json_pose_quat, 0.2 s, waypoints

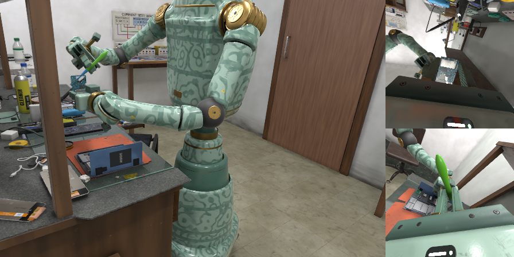R 466 -64 292, 8 98 -19, 64 10 76, 11. L 514 -28 212, 15 -99 0, 99 15 0, 45. Base. Camera 737 920 450, -55 -76 -35, -82 57 6
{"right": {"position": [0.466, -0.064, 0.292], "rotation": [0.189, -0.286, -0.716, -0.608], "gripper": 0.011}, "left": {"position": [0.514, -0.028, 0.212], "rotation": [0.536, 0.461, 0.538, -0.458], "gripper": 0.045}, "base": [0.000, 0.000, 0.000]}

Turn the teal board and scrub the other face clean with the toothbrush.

{"right": {"position": [0.468, -0.077, 0.290], "gripper": 0.000}, "left": {"gripper": 0.040}}
